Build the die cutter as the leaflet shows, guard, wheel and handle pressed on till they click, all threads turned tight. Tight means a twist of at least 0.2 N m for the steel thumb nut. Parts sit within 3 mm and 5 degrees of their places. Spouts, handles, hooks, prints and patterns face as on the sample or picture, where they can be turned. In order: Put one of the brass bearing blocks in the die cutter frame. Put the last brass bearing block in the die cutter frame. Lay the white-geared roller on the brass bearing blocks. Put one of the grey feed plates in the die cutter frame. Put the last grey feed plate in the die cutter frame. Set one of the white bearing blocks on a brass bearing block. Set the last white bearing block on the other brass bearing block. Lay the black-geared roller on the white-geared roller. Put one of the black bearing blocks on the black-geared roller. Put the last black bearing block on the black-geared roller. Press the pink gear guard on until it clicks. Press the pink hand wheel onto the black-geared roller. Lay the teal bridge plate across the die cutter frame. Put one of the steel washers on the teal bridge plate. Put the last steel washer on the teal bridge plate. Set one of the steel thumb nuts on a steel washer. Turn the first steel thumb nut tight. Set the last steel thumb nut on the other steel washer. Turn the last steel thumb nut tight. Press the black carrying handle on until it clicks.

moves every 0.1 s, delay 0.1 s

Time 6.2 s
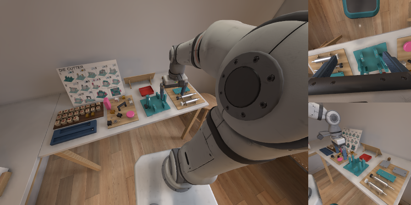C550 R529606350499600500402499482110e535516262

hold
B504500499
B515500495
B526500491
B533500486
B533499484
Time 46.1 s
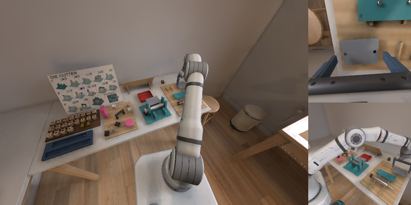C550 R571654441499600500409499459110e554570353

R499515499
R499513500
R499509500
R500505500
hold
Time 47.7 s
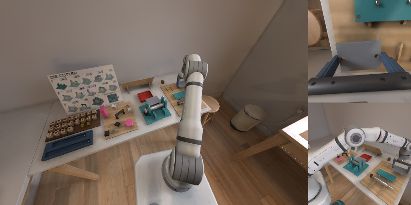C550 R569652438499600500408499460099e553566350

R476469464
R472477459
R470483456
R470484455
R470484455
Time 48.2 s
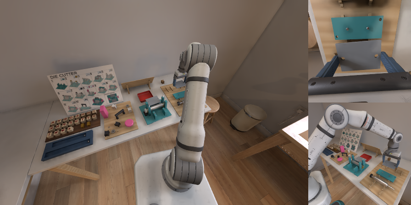C550 R555640417499600500408499460099e545543333

R470484455499499500500
R470484455
R470484456
R470484456
R470484456
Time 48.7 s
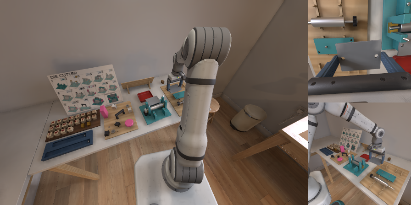C550 R539632393500600500409500459099e537528313

R470484456
R470484456
R470484456
R470485456
R470489456
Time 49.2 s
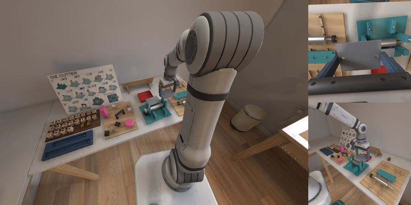C550 R524624370500600500409500459099e532519290

R471497457
R476516465
R483535476500499501500
R491547489
R497547497
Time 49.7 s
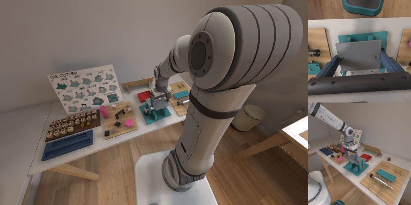C550 R513638355499600500409499459099e530518285

R500538500
R501526500
R500513499
hold
hold
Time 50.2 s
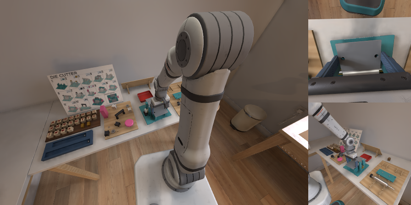C550 R513648354499600500409499459099e528520294

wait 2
R501502501
R502505502
R502506501
R500506500
R500504500
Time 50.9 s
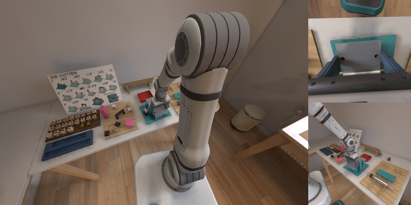C550 R514650355499600500409499459099e528521296

hold
hold
R500500500499499500511
hold
R500501500500500500500
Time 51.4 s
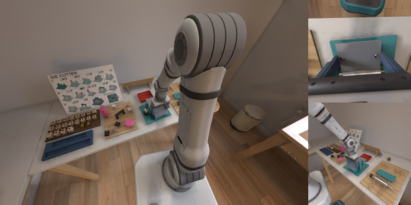C550 R514650355499600499409499458099e528521297

hold
hold
hold
R500493500
R500483500
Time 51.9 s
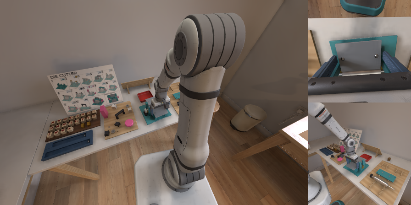C550 R514650355499600499409499458110e528521296

R500469500
R500458500
R495453501500501500500
R486454503
R473469505500501500460
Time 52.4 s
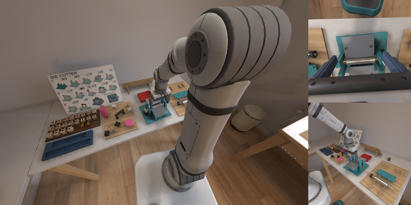C550 R511629356499600500409499459110e531517282

R461491507500501500460
R453509508500501500460
R451518509499500500460
R452521508500500500460
R452522508500501500460
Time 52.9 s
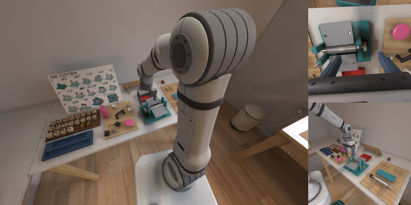C550 R488632359500600499408500460079e522520291

R452522508500501501460
R452523508500500501465
R454523508
R455523508
R464523506500501501500
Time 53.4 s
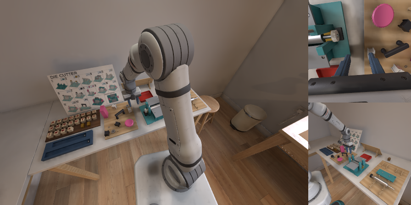C550 R464643363500600499408500461035e507528304

R476522504
R488516502
R495508501
hold
hold
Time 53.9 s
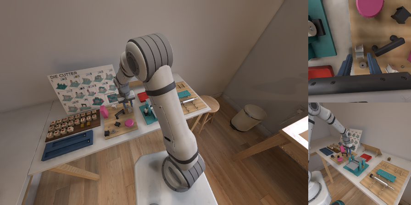C550 R457650364499600499408499461035e501532309

hold
R500509501
R500518502
R500521502
R500517500
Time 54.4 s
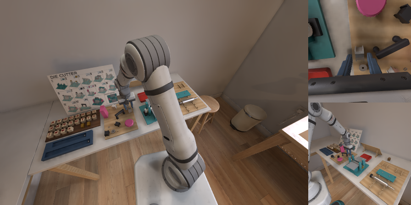C550 R457656365499600499408499461035e500534312

R500509499
R500503500
hold
R500500500500500500465
hold
hold
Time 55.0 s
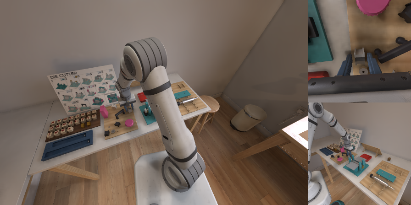C550 R457659365499600499408499461029e499536313

hold
hold
hold
R501493500
R502482500
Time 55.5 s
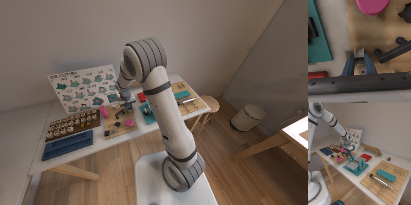C550 R457659365499600499408499461022e499535313

R508470499
R518462498
R530460496500499500500
R539464495
R544469494500499499500
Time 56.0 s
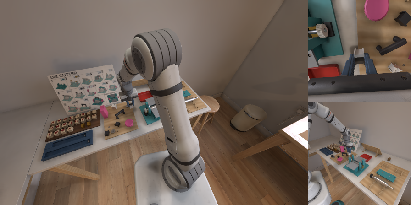C550 R466642364499600499408499460022e511526302

R546471495
R546475495500499499500
R545481495
R536493495
R522506497500499499500
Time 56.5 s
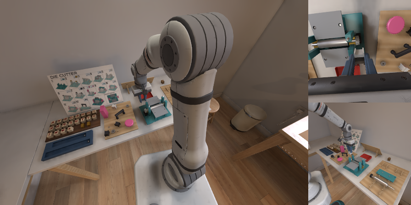C550 R489629361499600500409499459022e524520290

R509512499
R502508500
hold
hold
hold
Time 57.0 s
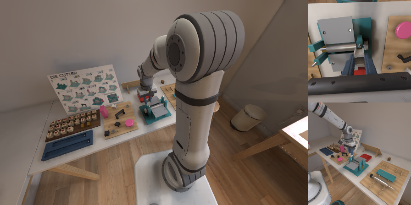C550 R493632361500600500409500459022e524520291

R499502499
R499504498
R499506498
R500508499
R500513499500499501500
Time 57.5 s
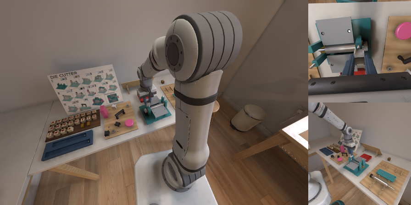C550 R493635360500600500409500458022e523520292

R500519500
R500523500
R500525500
R500521499
R500514500
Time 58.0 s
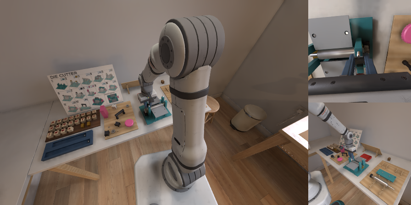C550 R493647360499600500409499458022e520523299

R500507500
hold
hold
R500500499500500500510
R500500499500500500509
hold
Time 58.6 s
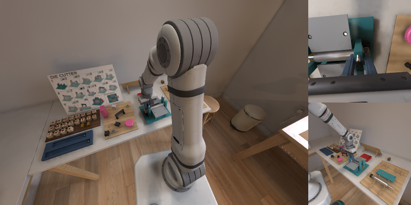C550 R493648360499600500409499458032e520523300

hold
R500498501
R500487501
R500474500
R497465500500494500500
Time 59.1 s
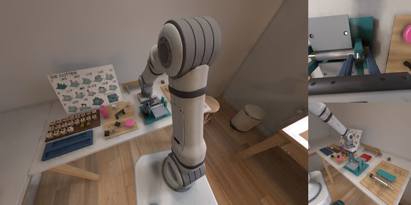C550 R493641360499600500410499457031e521522297

R492465502500488500500
R480474505499484499500
R468486507499482499504
R456500509500481500500
R449509510500480501500
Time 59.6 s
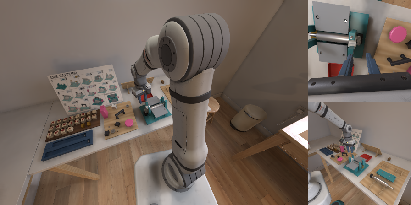C550 R480632363500600499425500434035e518522296

R446513510500480501500
R445514511500481500500
R445514511500481500500
R446515511500480501500
R446515511500481501500
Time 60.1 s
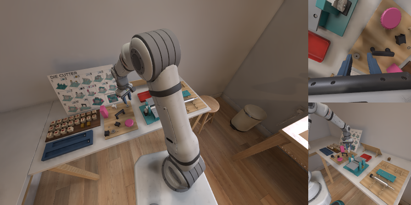C550 R449640369500600499456499410035e502531308

R446515511500482501500
R448516510500483501500
R453517509501484501500
R467517507501486501500
R481516504500488500500
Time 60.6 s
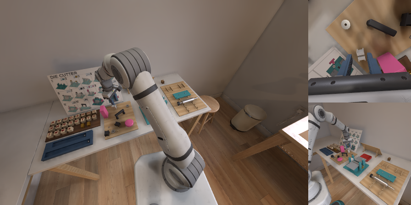C550 R426649373500600499483499401035e486545316

R493510502500493500500
hold
hold
R501499500500500501500
hold
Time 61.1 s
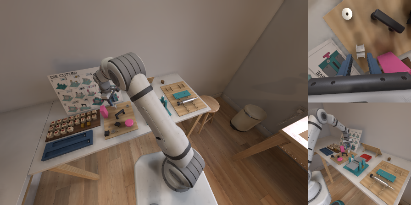C550 R425650373500600499488499401035e484547317

hold
R499509498
R499518497
R499522498
R500517499
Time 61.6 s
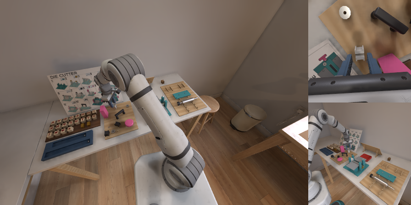C550 R425656373500600499488499401035e482549318

R500509500
R500503500
hold
R500499500500500500465
R500499500
hold
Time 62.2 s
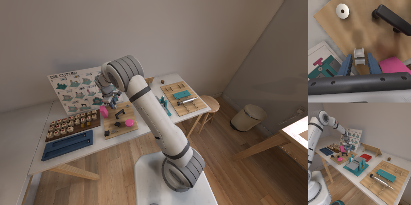C550 R425659373500600499488499401025e481550319

hold
hold
hold
R501498500
R506490500500503500500
R513481500500506500500
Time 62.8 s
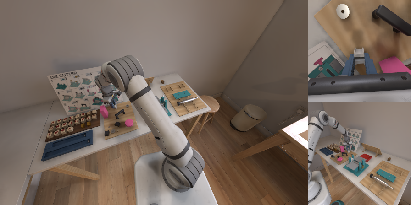C550 R426657373500600499486499401022e483549318

R526475500500508500500
R538473500500509500500
R546473500500510500500
R548474500500511499500
R548475500500511499500
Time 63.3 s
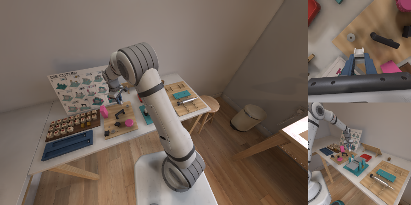C550 R447642373499600500468499405022e496536313

R548475500500511499500
R549474500500511500500
R549474501500511500500
R549475501499511499500
R548475500499511499500
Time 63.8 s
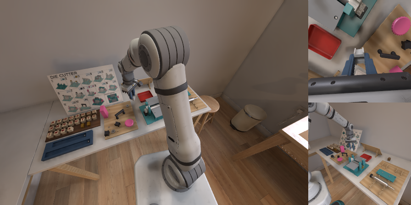C550 R473629373499600499449499414022e512526304

R548475500500512499500
R548475500500512499500
R548475501500511499500
R548475501500511500500
R549475501500511500500
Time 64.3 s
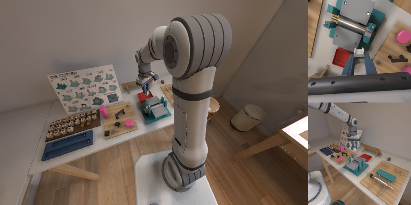C550 R498616374499600500433499426022e525521294

R549476500500511499500
R549480501500513499500
R547488501500514499500
R538510500500515500500
R525532500500515500500
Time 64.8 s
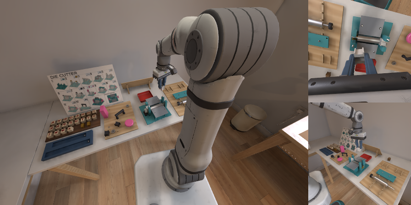C550 R520611374499600500418499443022e532519288

R512545500500513499500
R504546500500511499500
R500537500500508500500
R499525500500505500500
R500513500
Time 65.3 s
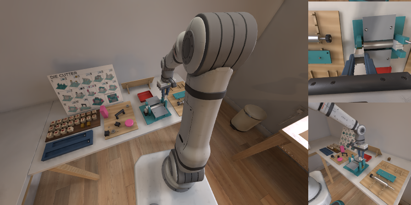C550 R523631374499600499409499458022e532521297

hold
hold
hold
R499502501
R499504502501500501500
R500506502
